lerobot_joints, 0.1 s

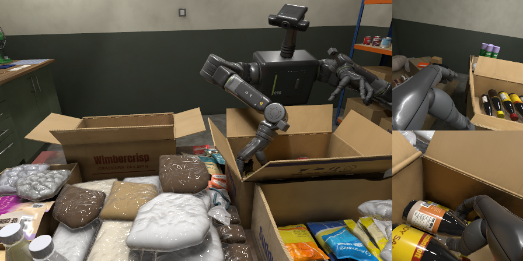R joints -57 145 53 82 74 -78 148, 661 -326 83, 36 8 -93, -1 -100 -10, 45, tips 15 17 124, 24 77 125, 7 77 125, -10 40 66, -22 39 60. L joints 84 35 -51 142 29 -101 114, 485 62 280, 51 -59 -63, -85 -45 -27, 96, tips 15 12 123, 21 -106 124, 4 -106 125, -13 -107 122, -28 -104 102. Torso joints 145. Camera 1316 -564 577, -90 8 -42, 10 99 -2
{"right_j1.pos": -57.1, "right_j2.pos": 145.3, "right_j3.pos": 52.8, "right_j4.pos": 82.0, "right_j5.pos": 73.8, "right_j6.pos": -78.4, "right_j7.pos": 147.6, "right_grip.pos": 47, "right_thumb_x.pos": 15.0, "right_thumb_y.pos": 17.0, "right_thumb_z.pos": 124.3, "right_index_x.pos": 23.5, "right_index_y.pos": 76.6, "right_index_z.pos": 125.0, "right_middle_x.pos": 6.6, "right_middle_y.pos": 76.9, "right_middle_z.pos": 125.4, "right_ring_x.pos": -10.0, "right_ring_y.pos": 40.2, "right_ring_z.pos": 65.9, "right_little_x.pos": -21.6, "right_little_y.pos": 38.8, "right_little_z.pos": 59.5, "left_j1.pos": 84.2, "left_j2.pos": 35.3, "left_j3.pos": -51.2, "left_j4.pos": 141.8, "left_j5.pos": 29.2, "left_j6.pos": -101.3, "left_j7.pos": 114.2, "left_grip.pos": 100, "left_thumb_x.pos": 15.1, "left_thumb_y.pos": 12.0, "left_thumb_z.pos": 123.1, "left_index_x.pos": 21.1, "left_index_y.pos": -105.6, "left_index_z.pos": 124.2, "left_middle_x.pos": 4.0, "left_middle_y.pos": -106.2, "left_middle_z.pos": 125.3, "left_ring_x.pos": -12.6, "left_ring_y.pos": -106.9, "left_ring_z.pos": 121.5, "left_little_x.pos": -28.1, "left_little_y.pos": -104.4, "left_little_z.pos": 102.2, "t1.pos": 145.4}

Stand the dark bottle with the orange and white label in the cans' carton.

{"right_j1.pos": -57.0, "right_j2.pos": 145.2, "right_j3.pos": 52.8, "right_j4.pos": 82.1, "right_j5.pos": 73.8, "right_j6.pos": -78.3, "right_j7.pos": 147.7, "right_grip.pos": 47, "right_thumb_x.pos": 15.0, "right_thumb_y.pos": 17.9, "right_thumb_z.pos": 124.3, "right_index_x.pos": 23.5, "right_index_y.pos": 76.8, "right_index_z.pos": 125.1, "right_middle_x.pos": 5.6, "right_middle_y.pos": 75.6, "right_middle_z.pos": 125.8, "right_ring_x.pos": -10.0, "right_ring_y.pos": 40.2, "right_ring_z.pos": 66.0, "right_little_x.pos": -21.4, "right_little_y.pos": 38.9, "right_little_z.pos": 59.5, "left_j1.pos": 84.2, "left_j2.pos": 35.3, "left_j3.pos": -51.2, "left_j4.pos": 141.8, "left_j5.pos": 29.2, "left_j6.pos": -101.3, "left_j7.pos": 114.2, "left_grip.pos": 100, "left_thumb_x.pos": 15.1, "left_thumb_y.pos": 12.0, "left_thumb_z.pos": 123.1, "left_index_x.pos": 21.1, "left_index_y.pos": -105.6, "left_index_z.pos": 124.2, "left_middle_x.pos": 4.0, "left_middle_y.pos": -106.2, "left_middle_z.pos": 125.3, "left_ring_x.pos": -12.6, "left_ring_y.pos": -106.9, "left_ring_z.pos": 121.5, "left_little_x.pos": -28.1, "left_little_y.pos": -104.4, "left_little_z.pos": 102.2, "t1.pos": 145.4}
